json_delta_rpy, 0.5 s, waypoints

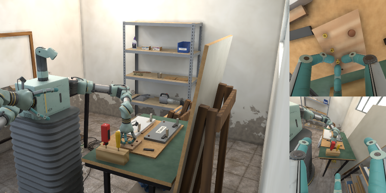R 374 -301 462, 19 94 -29, 95 -25 -17, 142, tips 0 -82 147, 71 41 147, -71 41 147. L 475 242 30, 0 0 -100, 98 19 0, 20, tips 0 19 132, 15 -9 132, -15 -9 132. Base. Camera 1343 -1160 859, -44 85 -29, 88 47 1

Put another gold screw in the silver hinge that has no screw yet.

{"right": {"position": {"x": -0.1, "y": -0.2, "z": 0.0}, "rotation": {"roll": -0.1, "pitch": 0.0, "yaw": 0.0}}, "left": {"position": {"x": 0.0, "y": -0.3, "z": -1.8}, "grip": 0.08, "thumb": {"thumb_x": 0.0, "thumb_y": -4.0, "thumb_z": 0.0}, "index": {"index_x": -4.0, "index_y": 2.0, "index_z": 0.0}, "middle": {"middle_x": 4.1, "middle_y": 3.0, "middle_z": -0.1}}, "base": {"forward": 0.1, "left": -0.2, "turn_left": 0.0}}
